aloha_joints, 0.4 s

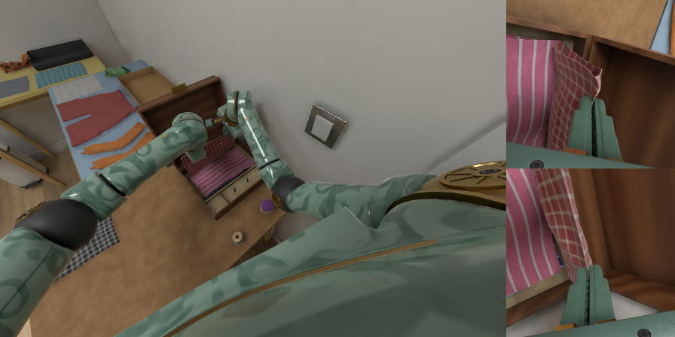R joints 37 -7 0 81 149 101 -135, 618 -164 140, 49 13 -86, 83 24 51, 2. L joints 66 1 -77 70 62 -104 24, 573 -4 142, 50 14 -86, 83 22 51, 2. Torso joints 393. Base. Camera 112 -32 619, 51 -25 -82, -45 -89 0
[1.159, 0.019, -1.349, 1.223, 1.073, -1.816, 0.425, 0.02, 0.652, -0.125, -0.005, 1.416, 2.603, 1.771, -2.352, 0.02, 0.393, 0.000, 0.000, 0.000]

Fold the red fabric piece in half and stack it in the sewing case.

[1.108, 0.028, -1.366, 1.302, 1.069, -1.869, 0.506, 0.00, 0.554, -0.107, -0.012, 1.529, 2.604, 1.808, -2.372, 0.00, 0.393, 0.000, 0.000, 0.000]
